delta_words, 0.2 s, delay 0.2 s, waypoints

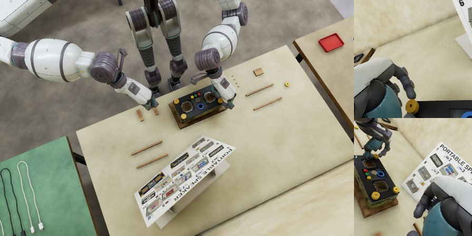R -153 992 395, 0 100 0, 85 0 -53, 15, tips 24 34 133, 26 83 135, 9 55 92. L 197 1111 449, 2 100 -2, -81 3 59, 11, tips 17 -36 133, 33 -81 136, 8 -55 90. Base. Camera 1185, -1 95 31, 100 1 0

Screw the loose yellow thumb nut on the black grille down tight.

R right 0 open 1t500500500i501500500m500499499 L up 1 close 11t507495499i494507499m500500499 B500500500
